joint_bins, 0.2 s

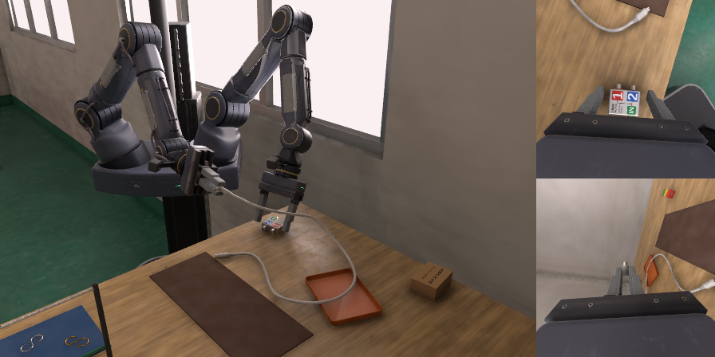R joints -61 64 -27 99 8 -50 79, 547 222 184, 80 60 -7, 11 -26 -96, 11. L joints 43 25 10 117 23 20 -95, 428 339 25, 40 -29 -87, -59 -81 0, 78. Torso joints 432. Camera 1494 346 632, -91 -1 -41, -1 100 -2

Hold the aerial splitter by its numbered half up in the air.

128 128 128 128 128 128 128 0 129 131 129 128 129 126 127 180 128
